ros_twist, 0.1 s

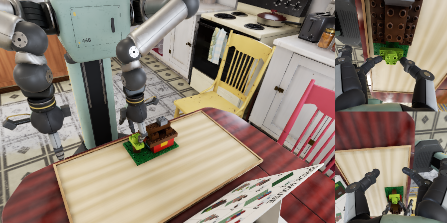R 517 -281 929, 0 0 -100, -100 0 0, 52, tips 0 -36 144, 23 102 129, 0 34 146, -23 102 129. L 514 -23 862, 0 1 -100, 100 2 0, 40, tips 0 30 144, 23 -90 139, 0 -28 146, -23 -90 140. Base. Camera 1050 -279 1411, -65 47 -60, 55 83 7

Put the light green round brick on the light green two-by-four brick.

right_twist: {linear: {x: 0.000, y: 0.000, z: 0.000}, angular: {x: 0.00, y: 0.00, z: 0.00}}
right_gripper: {position: 0.053}
right_thumb: {thumb_x: 0.000, thumb_y: 0.000, thumb_z: 0.000}
right_index: {index_x: 0.000, index_y: 0.000, index_z: 0.000}
right_middle: {middle_x: 0.000, middle_y: 0.000, middle_z: 0.000}
right_ring: {ring_x: 0.000, ring_y: 0.000, ring_z: 0.000}
left_twist: {linear: {x: -0.004, y: 0.054, z: 0.158}, angular: {x: 0.00, y: 0.00, z: 0.00}}
left_gripper: {position: 0.044}
left_thumb: {thumb_x: 0.000, thumb_y: -0.011, thumb_z: 0.001}
left_index: {index_x: 0.000, index_y: -0.021, index_z: -0.016}
left_middle: {middle_x: 0.000, middle_y: 0.000, middle_z: 0.000}
left_ring: {ring_x: 0.000, ring_y: 0.000, ring_z: 0.000}
cmd_vel: {linear: {x: 0.000, y: 0.000}, angular: {z: 0.00}}
